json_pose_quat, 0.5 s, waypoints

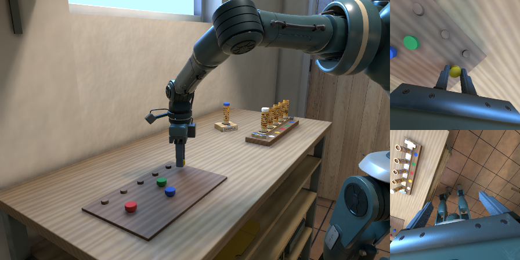R 399 -120 377, 0 0 -100, 0 -100 0, 110. L 149 611 41, 1 0 -100, 98 -18 1, 26. Base. Camera -690 648 392, 95 -9 -29, -10 -100 0
{"right": {"position": [0.399, -0.120, 0.377], "rotation": [0.000, -1.000, 0.001, 0.000], "gripper": 0.110}, "left": {"position": [0.149, 0.611, 0.041], "rotation": [0.003, 0.769, 0.640, 0.004], "gripper": 0.026}, "base": [0.000, 0.000, 0.000]}

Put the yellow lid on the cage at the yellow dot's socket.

{"right": {"position": [0.399, -0.121, 0.377]}, "left": {"position": [0.280, 0.472, 0.105], "gripper": 0.024}}
